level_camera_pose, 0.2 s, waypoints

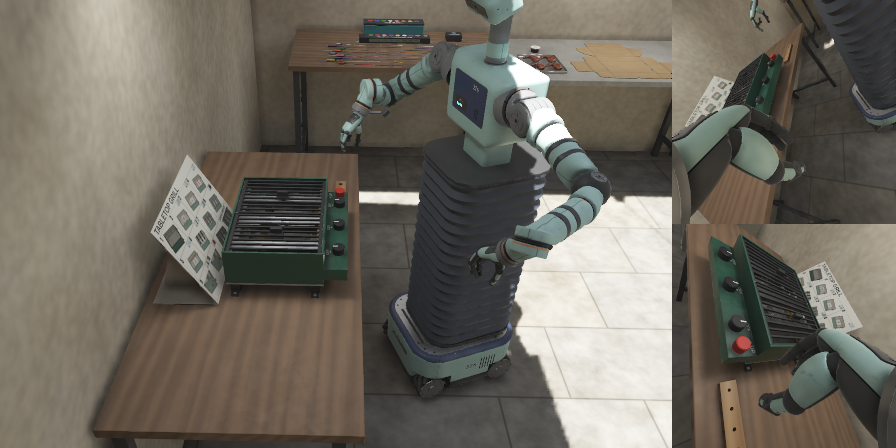R 58 936 1720, 0 100 0, -78 0 -63, 28, tips 12 11 104, 13 67 105, 5 36 63. L 374 918 1032, 0 100 0, 64 0 -77, 26, tips 13 -20 105, 18 -58 105, 4 -59 105. Base. Camera 1176, 1 59 81, 100 -1 0
R514734680500600500422500437028t500500500i500500500m500500500 L594729508500600500564500423026t500500500i500500500m500500500 B500500500

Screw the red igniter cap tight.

done
